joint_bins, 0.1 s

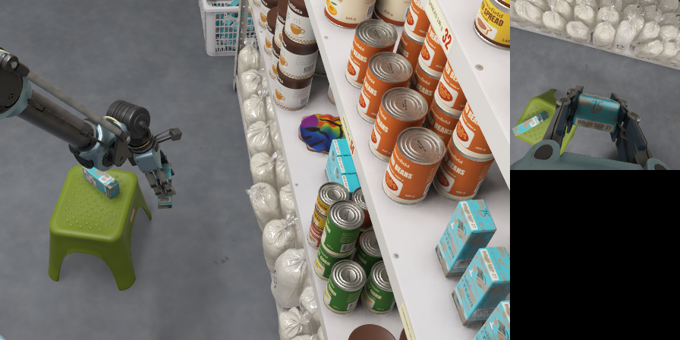R joints -93 48 148 -14 78 49, 271 757 532, 22 22 -95, 71 -71 0, 53. Camera 1034 -55 1943, -33 54 -77, 80 60 8

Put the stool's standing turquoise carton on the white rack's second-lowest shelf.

134 125 122 129 127 123 104
